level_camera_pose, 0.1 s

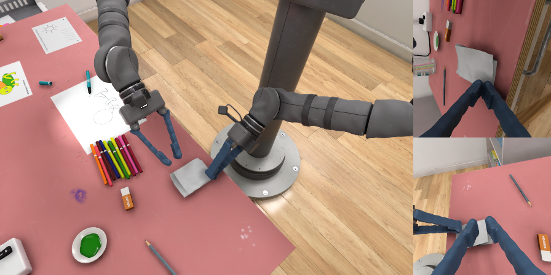R -83 573 324, 48 64 -61, -79 0 -62, 14. L 20 679 332, -61 61 -51, 47 79 39, 0. Camera 696, 1 83 56, 100 -1 0
R479643331548564439421500438014 L505670333439561449547579539000

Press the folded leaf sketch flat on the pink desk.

R479643331548564439421500438054 L509662336439561449547579539000
